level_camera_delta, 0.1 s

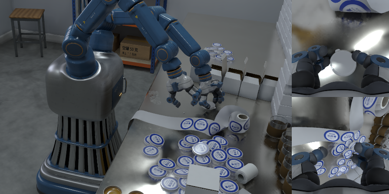R 203 671 1168, 42 88 -20, 80 -47 -38, 53, tips 0 -38 110, 15 37 111, -15 37 111. L 361 779 1359, 36 89 -28, -73 9 -67, 47, tips 0 35 108, 15 -35 110, -15 -35 110. Camera 803, 3 49 87, 100 -6 0

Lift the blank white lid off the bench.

R500500500500500500499t500500499i500500501m500500501 L477500518509500511501t500500500i500500500m500500500
